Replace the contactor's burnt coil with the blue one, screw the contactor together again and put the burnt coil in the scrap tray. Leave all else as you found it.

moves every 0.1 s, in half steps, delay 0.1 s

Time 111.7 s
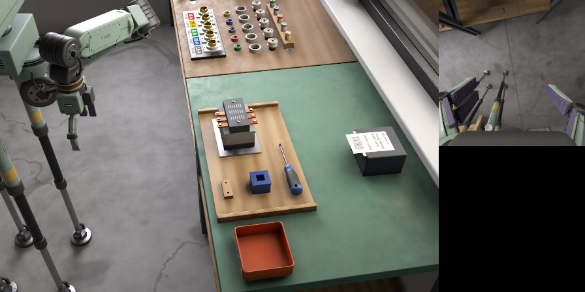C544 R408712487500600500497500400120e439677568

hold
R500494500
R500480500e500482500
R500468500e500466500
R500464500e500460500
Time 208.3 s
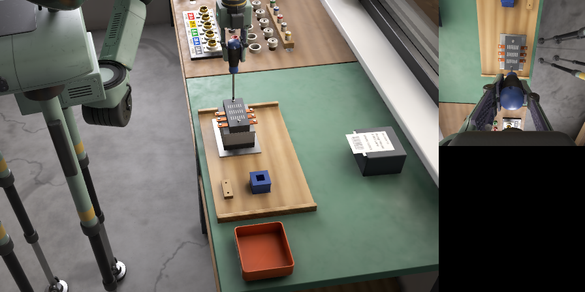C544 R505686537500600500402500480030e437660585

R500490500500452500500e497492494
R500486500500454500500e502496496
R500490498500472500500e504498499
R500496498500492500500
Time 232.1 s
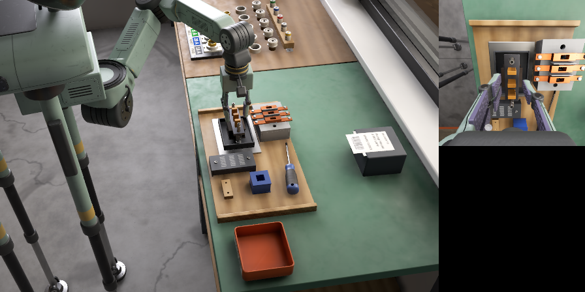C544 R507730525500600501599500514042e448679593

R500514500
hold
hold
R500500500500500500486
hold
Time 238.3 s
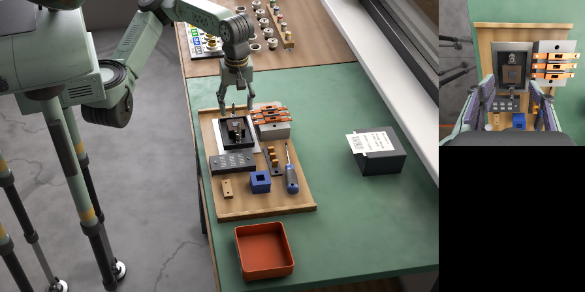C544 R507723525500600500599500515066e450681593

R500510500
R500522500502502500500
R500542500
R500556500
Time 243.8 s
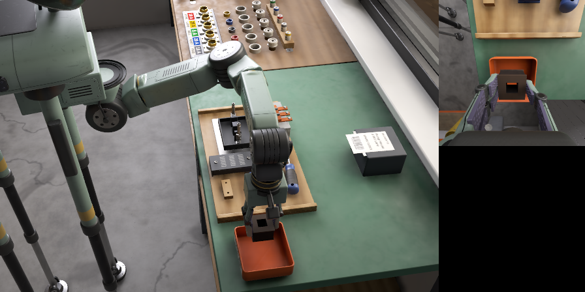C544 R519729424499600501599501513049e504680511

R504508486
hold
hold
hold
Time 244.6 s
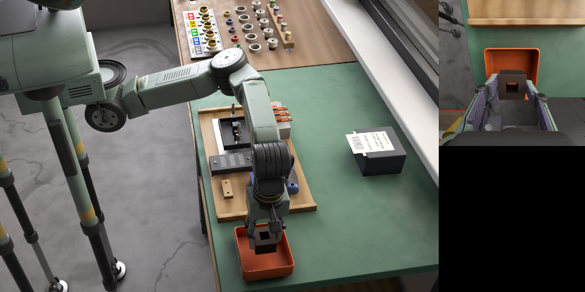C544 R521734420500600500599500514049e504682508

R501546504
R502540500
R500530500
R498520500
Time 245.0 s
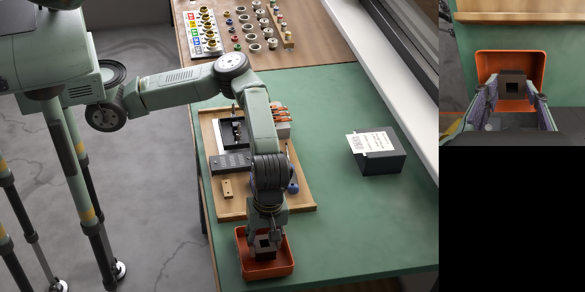C544 R521743421500600500599500514049e505686510

hold
R500502500
hold
hold
R500498500
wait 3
R500500500500500500510
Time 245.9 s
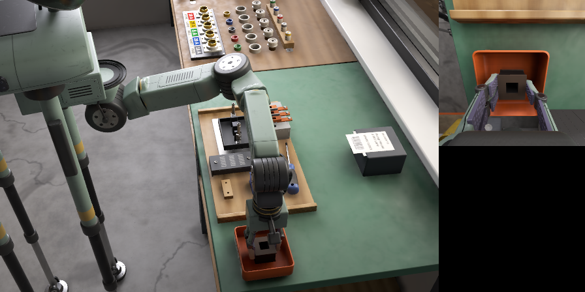C544 R521744421500600500599500514049e506687510

R500502500500500500508
hold
hold
hold
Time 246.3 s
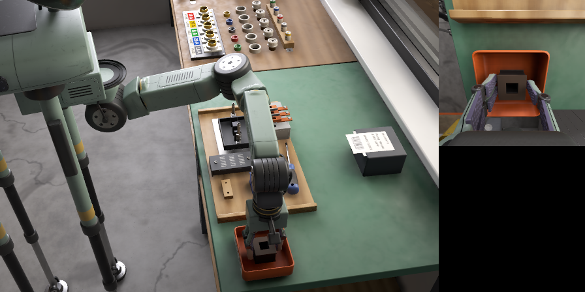C544 R521745421500600500599500514058e506687510

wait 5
R500502500
hold
hold
hold
R500488500
R500474500
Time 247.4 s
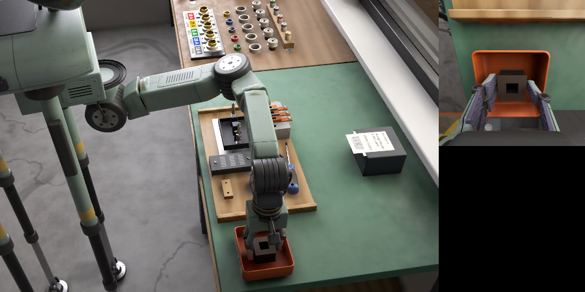C544 R521744421500600500599500514058e506687510

R500462502
R499458508
R500462530
R503470557500500500508
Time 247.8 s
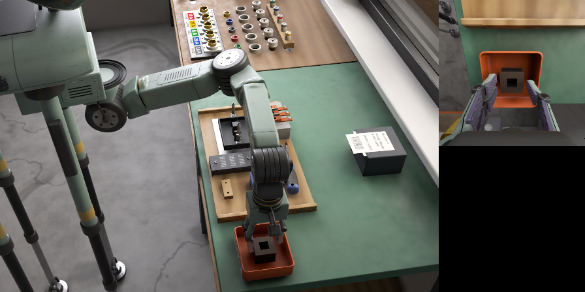C544 R521736423500600500599500514058e505683512

R503476585
R501476599
R502478607
R503480605
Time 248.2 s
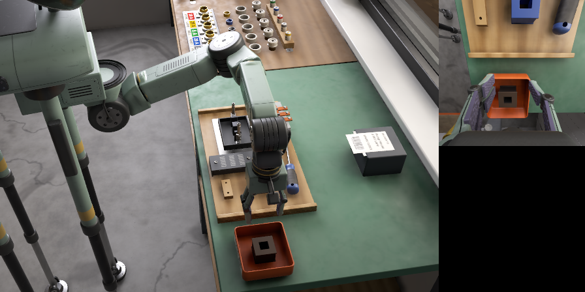C544 R521732440501600500599499514066e503680526

R502482607
R502482607
R503484599
R503488587
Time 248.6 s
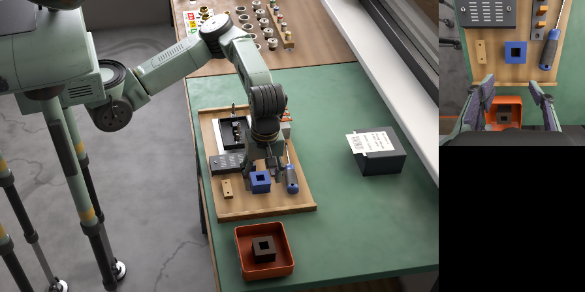C544 R522728462501600500599499514066e497679546

R502492565
R501494540
R500496518
hold
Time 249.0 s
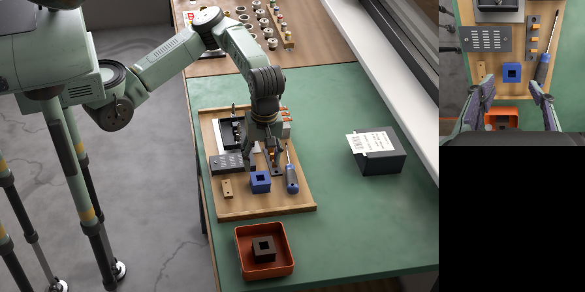C544 R522726475500600500599500514066e491680558

R500502500
hold
hold
hold
R500508498
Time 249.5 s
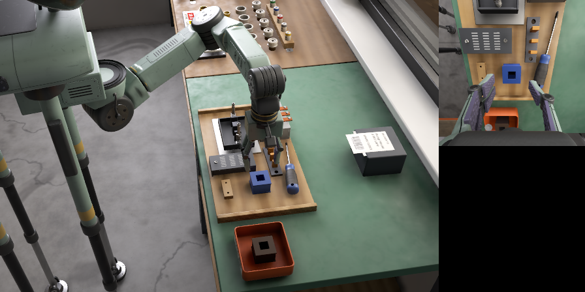C544 R522726475500600500599500514066e491680558

R500520498
R500540500
R500556500500498500500
R500560500
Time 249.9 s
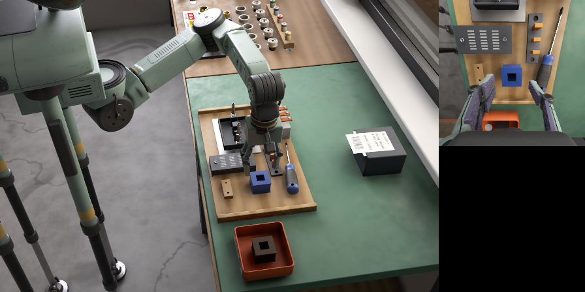C544 R522732474500600500599500514066e492681559

R498556500
R500540500
R500526500
R500512500
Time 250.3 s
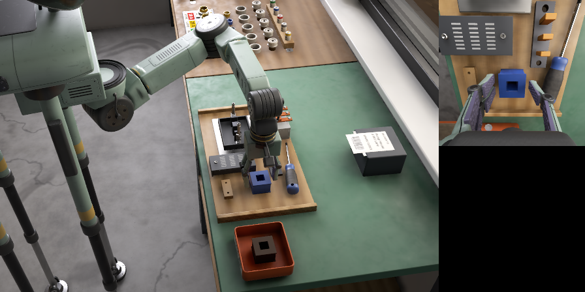C544 R522742474500600500599500515066e493686560

R500504500
hold
R500500500500500502480
hold
R500500500
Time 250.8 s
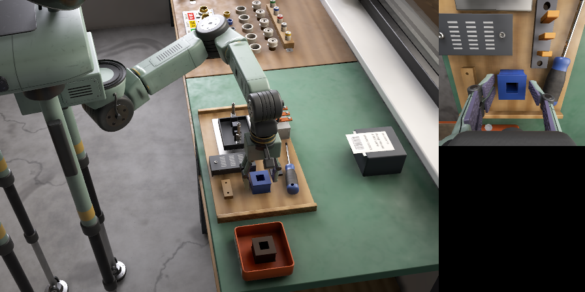C544 R522743474500600500599500515065e493687560

hold
hold
hold
hold
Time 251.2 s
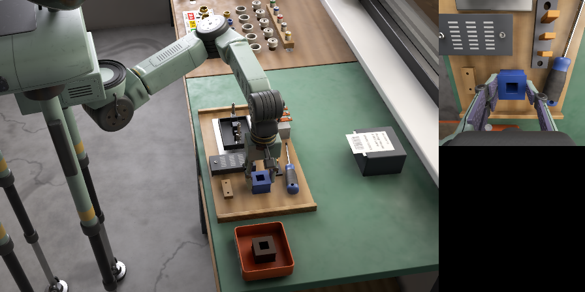C544 R522743474499600500599501515050e493687560

R500500500500500498495
hold
hold
hold
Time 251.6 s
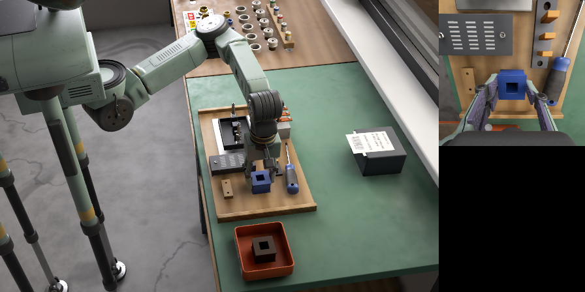C544 R522743474500600500599500515049e493687560

hold
R500488502
R497474508
R493452523
R489436539
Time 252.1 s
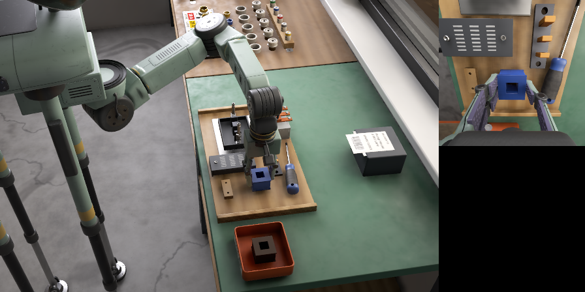C544 R521738476500600500599500515049e491685561

R485428557
R479426572
R475432582500500502500
R475440586e444498557
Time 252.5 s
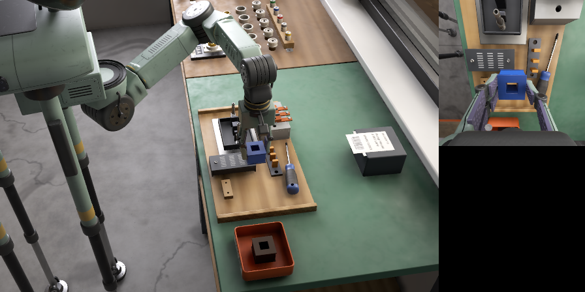C544 R518725488501600500599499515049e484681569

R474448591
R472456595
R471468599
R471484599e410492557
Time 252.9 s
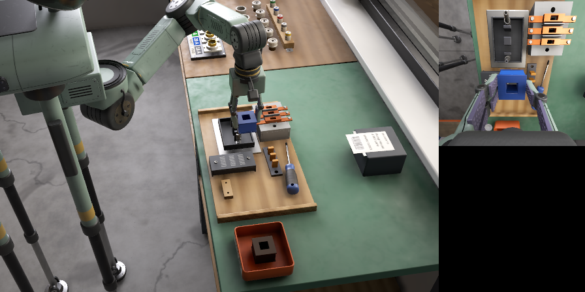C544 R512715507500600499599500515049e471681581

R475510586e415496550
R479532566
R489556541e460526529
R495568522e466504516
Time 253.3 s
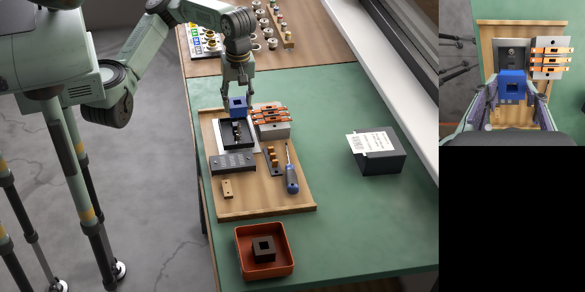C544 R507721524500600499599500515049e453684593

R497554506e479496507
R498534502e491502505
R500516500
hold
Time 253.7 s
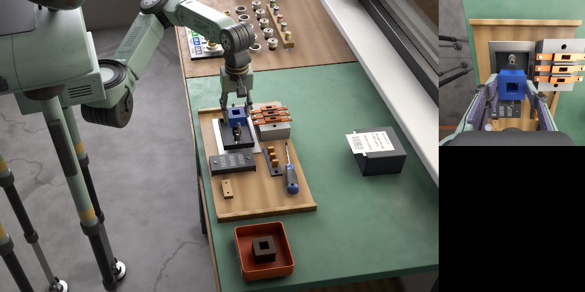C544 R507729525500600500599500515049e451684594

hold
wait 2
R500502500
R500506500
R500508500500500498500
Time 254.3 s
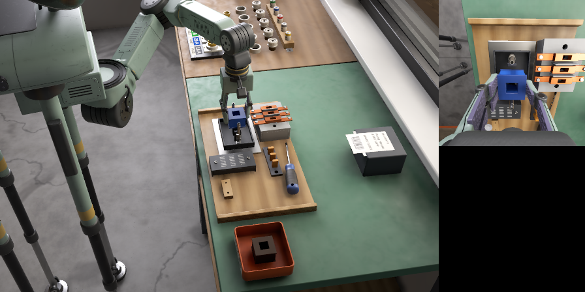C544 R507730525500600500599500515049e451685594

R500508500
R500510500
R500510500
R500510500
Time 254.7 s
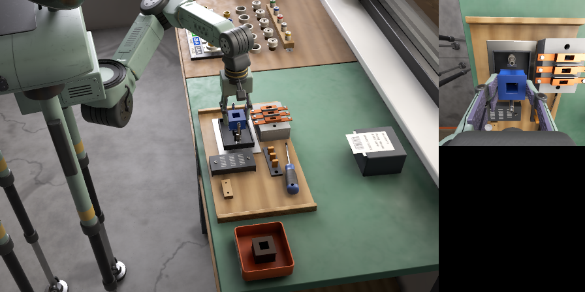C544 R507732525501600500599499515049e451685595

R500508500
R500508500
R500508500
R500510500
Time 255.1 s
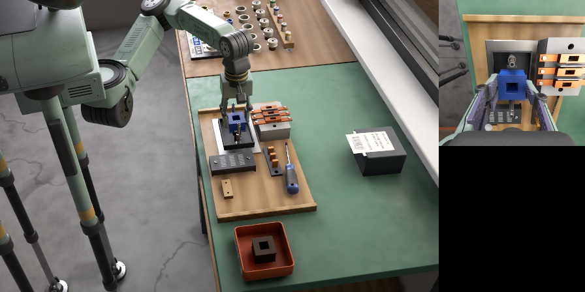C544 R507734525500600500599500515049e451686595

R500510500
R500510500
R500508500
R500508500
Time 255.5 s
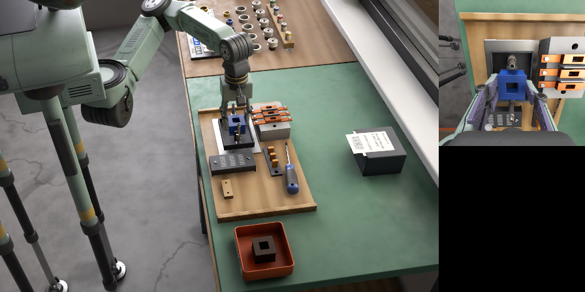C544 R507737525501600500599499515049e451688595

R500508500
R500510500
R500510500
R500510500
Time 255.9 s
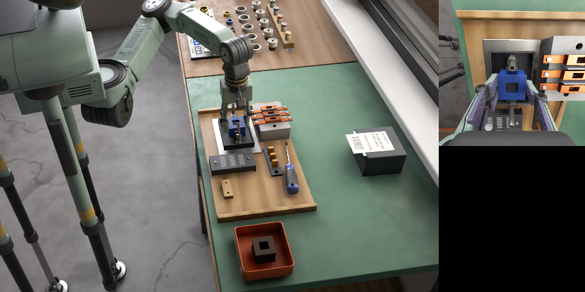C544 R507739525501600500599499515049e451688595

R500506500
hold
hold
R500500500500500500510
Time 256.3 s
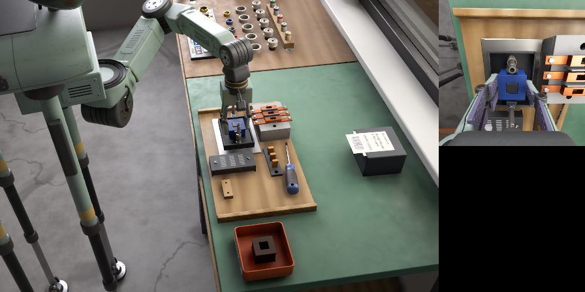C544 R507740525500600500599500515049e451689596

R500500500500500500508
hold
hold
hold
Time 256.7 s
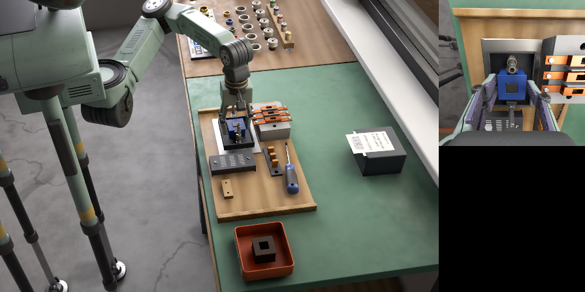C544 R507740525500600500599500515058e451689596

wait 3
R500486498
R502470498
R505442495
R511420489500500500484
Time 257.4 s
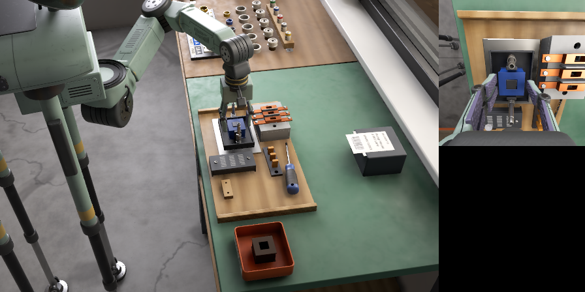C544 R507736525501600500599500515058e451688595

R524414473
R540422457
R558448437
R570482424
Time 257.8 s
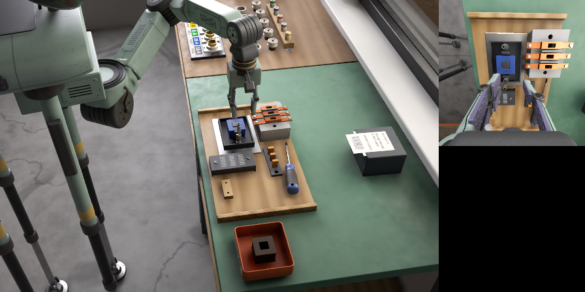C544 R515718516500600500599500515042e461677586

R570520422
R568544426
R556562439
R542570455
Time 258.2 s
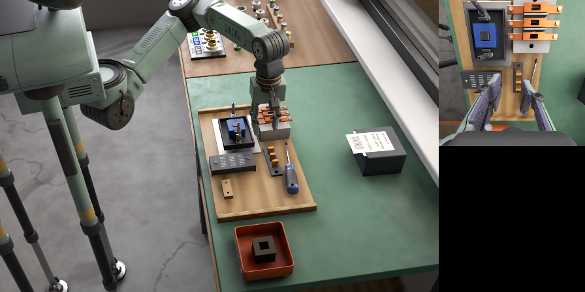C544 R528724502500600500599500515042e474676576

R526562473
R512542487
R502520496
R500508500
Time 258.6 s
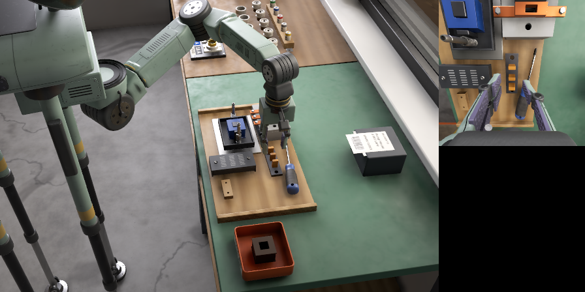C544 R532734497500600500599500515042e481680572

hold
hold
R500512500
R500526500500500502500
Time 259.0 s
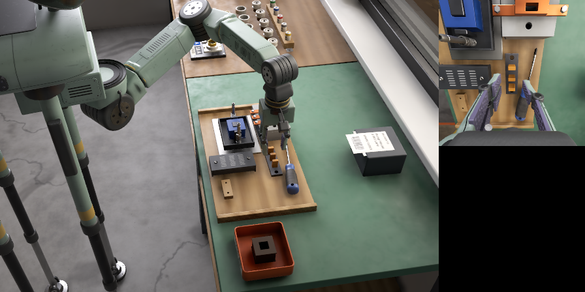C544 R532735497501600500599499515042e481681572

R500546500
R500556500
R498550500
R498532500
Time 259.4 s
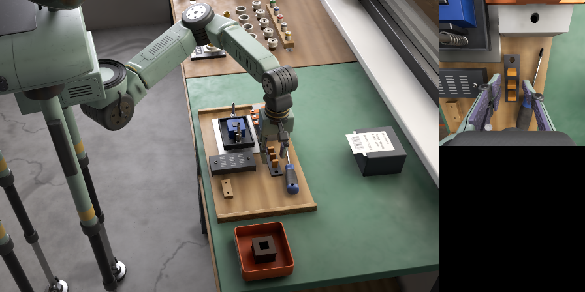C544 R532745497499600500599501515042e482685573

R500516500
hold
hold
R500498500500500500486
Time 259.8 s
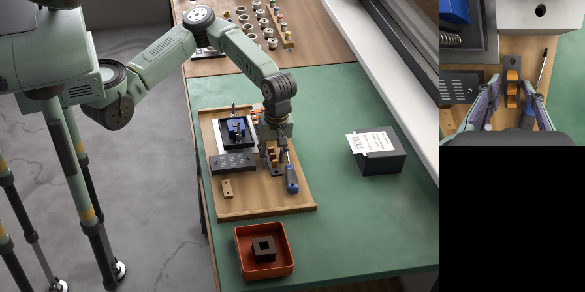C544 R532748497500600500599500515042e483687573

hold
hold
hold
hold
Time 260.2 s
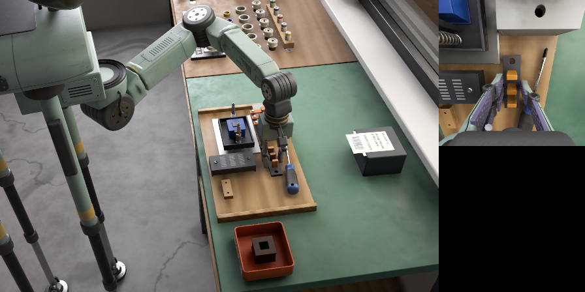C544 R532748497500600500599500515032e483687573

hold
R498490502500500500495
R498474502
R495448505
R491428511
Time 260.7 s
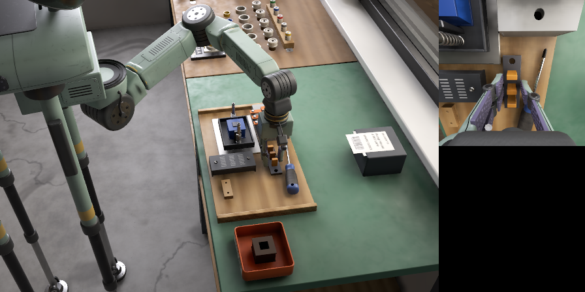C544 R532745498500600500599500515031e482686573

R481414524
R469410534
R455420549
R444438559
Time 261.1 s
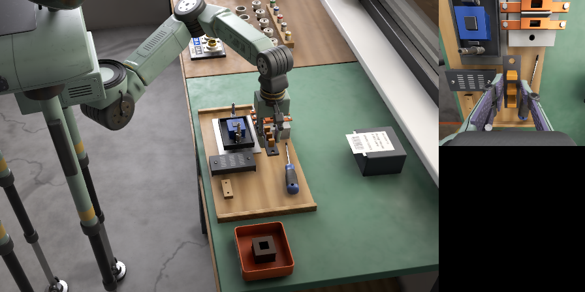C544 R528729502500600500599500515031e476678576

R437460571
R434478574
R437498571
R446512562
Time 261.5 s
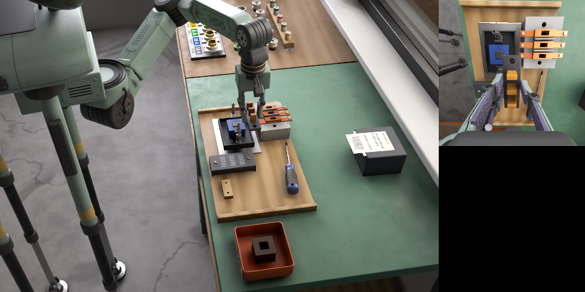C544 R514719518500600500599500515031e457677589

R462520542
R481520520
R493514507
R498504502500502500500
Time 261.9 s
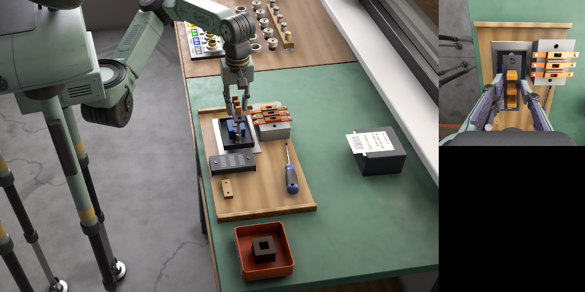C544 R507723525500600500599500515031e450681593

hold
hold
R500500500
R500502500
R500506500502498500500
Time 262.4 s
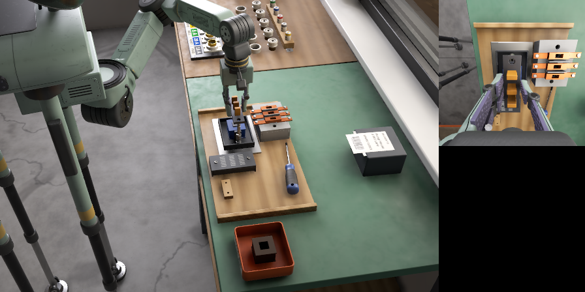C544 R507723525500600500599500514031e450681593

R500508500
R500508500
R500508500
R500510500
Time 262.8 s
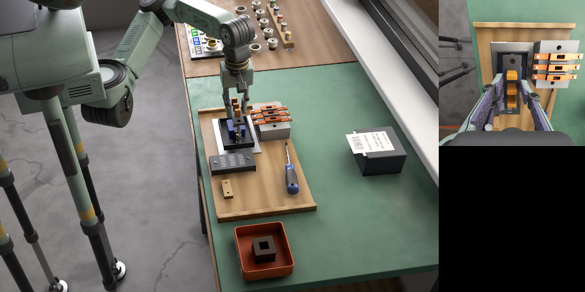C544 R507725525500600501599500515031e450682593

R500510500
R500510500
R500510500
R500510500
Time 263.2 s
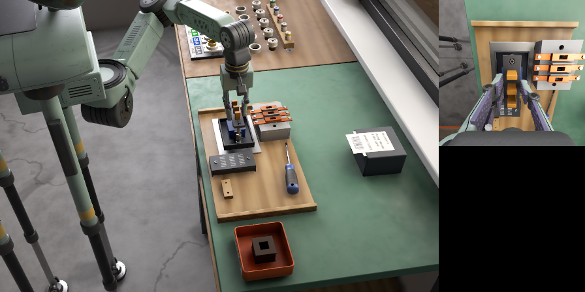C544 R507728525500600501599500515031e451683594

R500510500
R500510500
R500510500
R500510500
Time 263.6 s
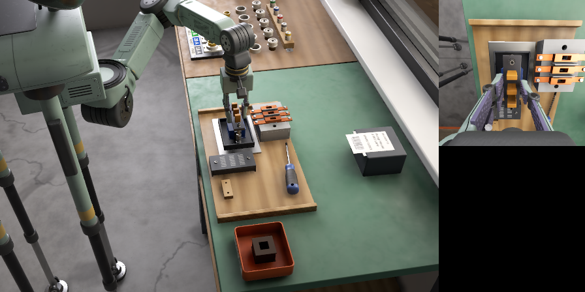C544 R507730525500600501599500515031e451683594

R500510500
R500510500
R500508500
R500508500
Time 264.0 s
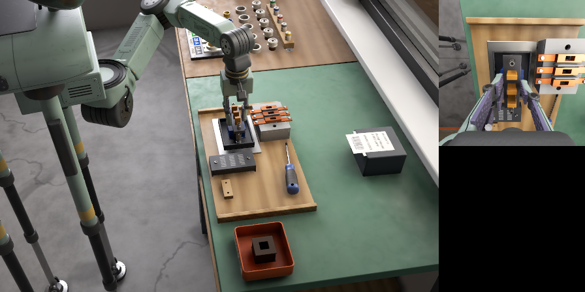C544 R507732525500600501599500515031e451685594

R500510500
R500510500
hold
hold
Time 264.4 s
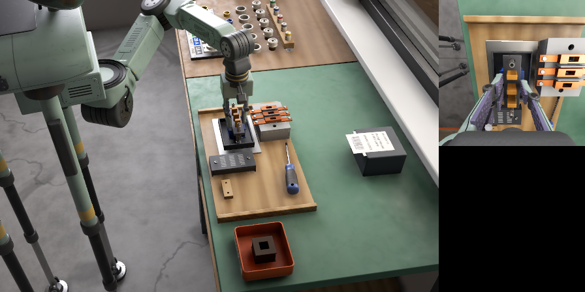C544 R507734525500600501599500515031e451685595

R500498500
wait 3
R500502500500500500510
R500502500500500500508
R500502500
R500502500
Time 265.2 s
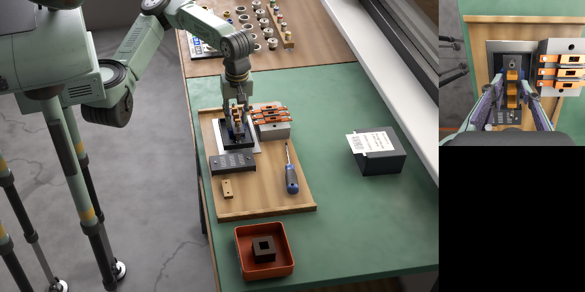C544 R507734525500600501599500515036e451686595

hold
hold
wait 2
R500486500
R500472500
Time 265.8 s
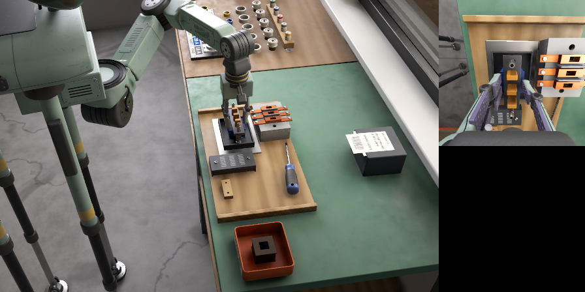C544 R507735525500600501599500515040e451686595

R500454500
R502446500
R515454506
R535474511500500500522
